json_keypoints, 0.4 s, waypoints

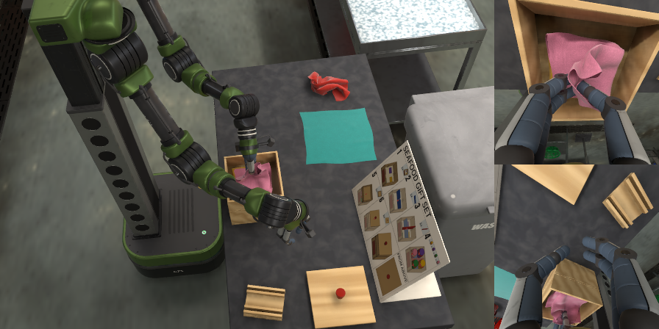R 510 -572 201, 0 0 -100, -82 -58 0, 19, tips 0 -19 145, 12 17 147, -12 17 146. L 403 -296 167, 1 -9 -100, 1 -100 9, 0, tips 0 6 146, 12 -6 148, -12 -4 147. Base. Camera 404 -1271 1566, -1 58 -81, 99 -8 -7
{"right": {"points": [510.4, -571.8, 321.1, 526.1, -560.3, 201.1, 494.7, -582.7, 201.1], "thumb": [0.0, -18.6, 145.2], "index": [11.5, 17.1, 146.9], "middle": [-11.5, 17.1, 146.4]}, "left": {"points": [402.6, -285.2, 286.4, 403.4, -306.2, 167.8, 403.3, -286.3, 166.0], "thumb": [0.0, 6.4, 146.3], "index": [11.5, -5.7, 148.0], "middle": [-11.5, -4.1, 147.3]}, "base": [0.0, 0.0, 0.000]}

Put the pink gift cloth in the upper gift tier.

{"right": {"points": [510.3, -572.2, 321.0, 526.2, -560.7, 201.0, 494.6, -583.1, 200.9], "thumb": [0.0, -19.2, 145.3], "index": [11.5, 17.3, 146.2], "middle": [-11.5, 16.8, 146.7]}, "left": {"points": [403.0, -270.1, 269.3, 403.2, -296.4, 151.8, 403.1, -276.4, 149.0], "thumb": [0.0, -7.4, 140.0], "index": [11.5, 7.1, 142.5], "middle": [-11.5, 5.9, 142.8]}, "base": [0.2, 0.0, 0.000]}
